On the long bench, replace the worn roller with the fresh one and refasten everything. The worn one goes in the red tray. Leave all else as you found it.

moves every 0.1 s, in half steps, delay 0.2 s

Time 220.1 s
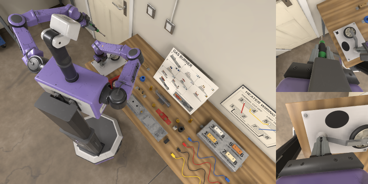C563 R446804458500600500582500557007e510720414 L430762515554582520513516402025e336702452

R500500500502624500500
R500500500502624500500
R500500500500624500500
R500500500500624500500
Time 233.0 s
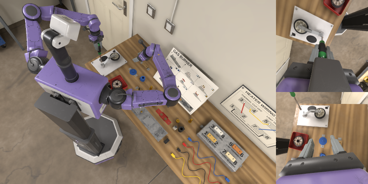C563 R514765449453582533557500582056e560717350 L444766464505598483457487411025e363687457

L500522500499462506500
hold
L498500500500496500500
hold
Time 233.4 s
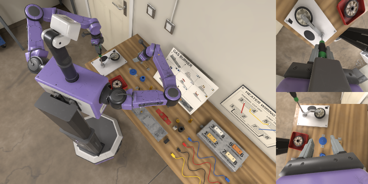C563 R514765449453582533557500582056e560717350 L444770464505599484478485404025e364688458

L500498500
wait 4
L500500498
hold
hold
hold
L500502500
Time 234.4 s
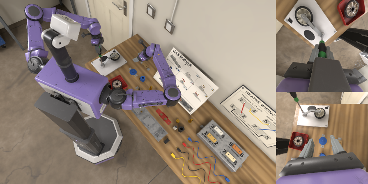C563 R514765449453582533557500582056e560717350 L444770464505599484478485403025e364688458

L500506500
L500506500
L500506500
L500502498
L501502496
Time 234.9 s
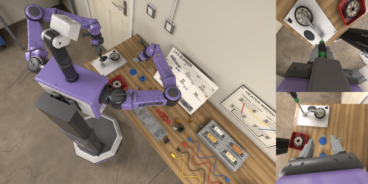C563 R514765449453582533557500582056e560717350 L444771464505599484478485403025e364688458

L501502494498500500500
L503502491498500502500
L504502485505500503500
L507500479513500504500
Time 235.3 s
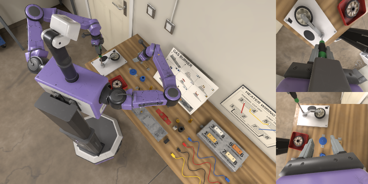C563 R514765449453582533557500582056e560717350 L445771463504599485479486403025e364688458

L506498477517500505500
L506498477515500506500
L505500481513500504500
L504500485509500503500
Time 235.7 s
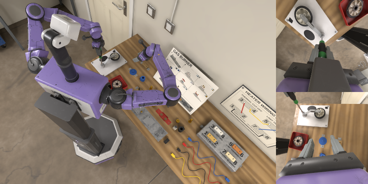C563 R514765449453582533557500582056e560717350 L446771459501600496479497402025e367684456

L503500493504500501500
L502502498
hold
hold
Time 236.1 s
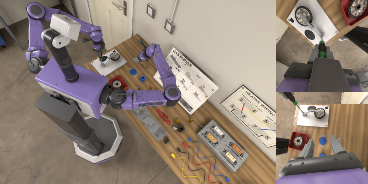C563 R514765449453582533557500582056e560717350 L446772458500600500479500402025e370682456

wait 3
L500502498498546500500
L500502498498594500500
L500502498498624498500
L498502498498628498500
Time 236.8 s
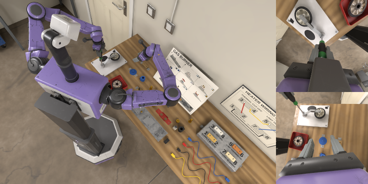C563 R514765449453582533557500582056e560717350 L446772458499600500454500411025e370683456

L498502498498628498500
L498502498500628498500
L500502498500628500500
L500502498500628500500
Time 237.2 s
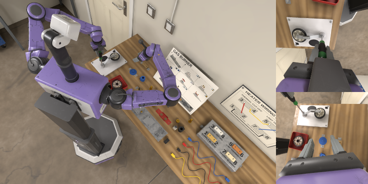C563 R514765449453582533557500582056e560717350 L446772458500600500403500475025e369684456

L500502498498626500500
L498502500498626498500
L498502500498628498500e500498500
L498502500498624498500
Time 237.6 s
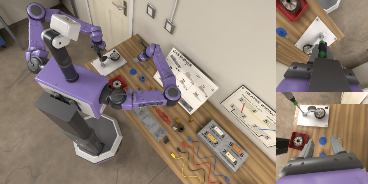C563 R514765449453582533557500582056e560717350 L446772458500600500417500555025e368685457

L500502498500596500500
L500502498500566500500
L500502500498548500500
L500502500498542500500
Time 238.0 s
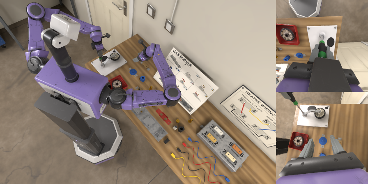C563 R514765449453582533557500582056e560717350 L446772458500600500468500595025e368684457

L500502500498540500500
L500502498498540500500
L500502498498532500500
L498502498498522500500
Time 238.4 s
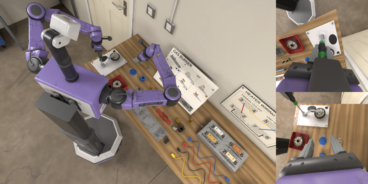C563 R514765449453582533557500582056e560717350 L446772458500600500494500600025e369684457

L498502498498516500500
L500502498498516500500
L500502498498516500500
L500502500498514500500
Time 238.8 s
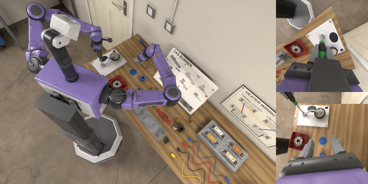C563 R514765449453582533557500582056e560717350 L446772458500600500505500600025e368684457

L500502500498514500500
L500502498498516500500
L500502498498516500500
L498502498498516500500
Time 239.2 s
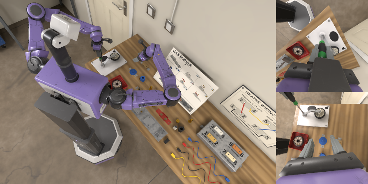C563 R514765449453582533557500582056e560717350 L446772458500600500515500599025e368685457

L500500500498496500500
hold
hold
hold
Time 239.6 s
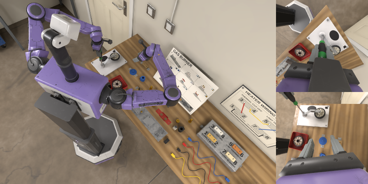C563 R514765449453582533557500582056e560717350 L446772458500600500517500599025e368685457

hold
L500500500500490500500
L500500500500482500500
L500500500500484500500
